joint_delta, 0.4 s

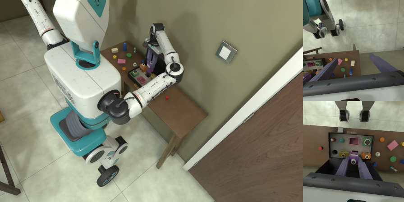R joints 101 8 -90 72 -79 95 -108, 498 -2 145, -1 0 -100, 13 99 0, 35. L joints 2 122 16 109 126 -94 25, 341 389 262, 0 0 -100, 0 100 0, 128. Torso joints 291. Base. Camera -204 -559 980, 48 33 -81, 71 -69 14

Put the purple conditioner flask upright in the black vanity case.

R467487471495476453459465 L500498499501499501500500 T501 B500500500
